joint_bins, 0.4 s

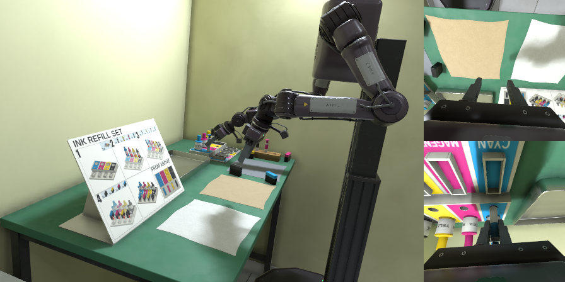R joints 5 2 -10 69 4 -29 6, 600 -180 78, 71 2 -71, -3 100 0, 16. L joints -39 14 10 126 -40 -62 39, 320 253 170, 34 -3 -94, 8 100 0, 55. Torso joints 945. Base. Camera 106 1344 499, 29 -93 -25, -94 -32 9

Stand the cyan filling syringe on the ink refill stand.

129 127 128 124 129 131 128 27 128 128 128 128 128 128 128 126 128 128 128 128
